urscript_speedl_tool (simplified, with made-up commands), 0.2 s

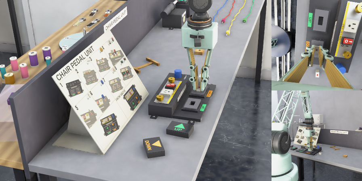R 200 811 1551, 0 100 0, -94 0 35, 15. Camera 864, -3 47 88, 100 6 0

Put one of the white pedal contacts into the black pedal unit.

speedl(in_tool([0.000, 0.000, 0.000, 0.00, 0.00, 0.00]), a=5)
rq_move(212)
